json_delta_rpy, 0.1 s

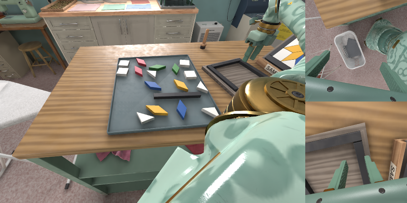R 153 -788 994, -1 0 -100, -48 -88 1, 37. L 385 76 1161, 1 -1 -100, -97 -26 0, 110. Base. Head -50 48. Camera 141 -61 1311, 43 -51 -74, -77 -64 0

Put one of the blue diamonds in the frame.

{"right": {"position": {"x": 11.0, "y": 17.0, "z": 2.0}, "rotation": {"roll": -0.1, "pitch": -0.1, "yaw": 0.3}, "grip": 0.43}}
